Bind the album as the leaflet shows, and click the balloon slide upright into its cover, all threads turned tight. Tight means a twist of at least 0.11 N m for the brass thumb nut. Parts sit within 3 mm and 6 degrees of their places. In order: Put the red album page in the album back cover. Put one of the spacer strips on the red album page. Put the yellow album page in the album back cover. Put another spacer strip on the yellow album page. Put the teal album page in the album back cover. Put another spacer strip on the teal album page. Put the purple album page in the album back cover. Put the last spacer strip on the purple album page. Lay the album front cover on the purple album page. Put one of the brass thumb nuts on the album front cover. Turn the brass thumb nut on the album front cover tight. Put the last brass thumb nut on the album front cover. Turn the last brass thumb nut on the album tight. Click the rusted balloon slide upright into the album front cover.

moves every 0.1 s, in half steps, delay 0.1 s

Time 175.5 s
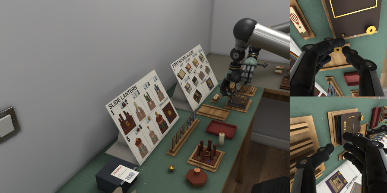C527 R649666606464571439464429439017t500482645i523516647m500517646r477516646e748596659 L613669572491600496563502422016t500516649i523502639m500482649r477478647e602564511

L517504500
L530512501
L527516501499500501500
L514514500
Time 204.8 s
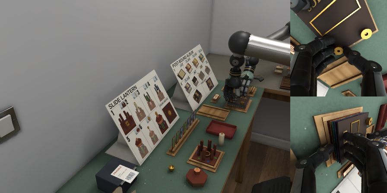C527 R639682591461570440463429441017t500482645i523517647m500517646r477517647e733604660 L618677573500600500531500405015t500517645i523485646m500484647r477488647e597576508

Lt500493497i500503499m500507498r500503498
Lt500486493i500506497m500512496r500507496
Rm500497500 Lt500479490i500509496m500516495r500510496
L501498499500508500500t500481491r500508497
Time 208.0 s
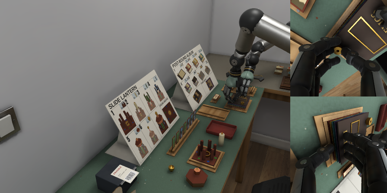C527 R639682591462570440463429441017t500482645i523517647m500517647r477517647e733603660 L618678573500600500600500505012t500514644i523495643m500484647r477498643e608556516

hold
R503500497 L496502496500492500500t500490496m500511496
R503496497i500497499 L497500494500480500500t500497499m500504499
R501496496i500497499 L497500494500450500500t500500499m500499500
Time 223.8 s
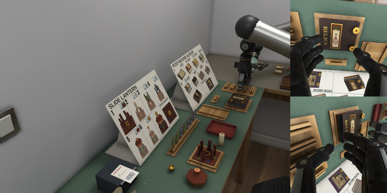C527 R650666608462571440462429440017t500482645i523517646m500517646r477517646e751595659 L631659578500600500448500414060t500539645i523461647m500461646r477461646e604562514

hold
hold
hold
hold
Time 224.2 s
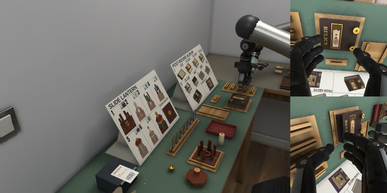C527 R650666608462571440462429440017t500482645i523517646m500517646r477517646e751595659 L632659579500600500448500414060t500539645i523461647m500461646r477461646e604562514

hold
hold
hold
hold
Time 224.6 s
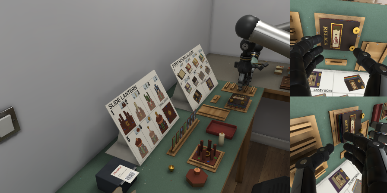C527 R650666608462571440462429440017t500482645i523517646m500517646r477517646e751595659 L632659579500600500448500414060t500539645i523461647m500461646r477461646e604562514

done
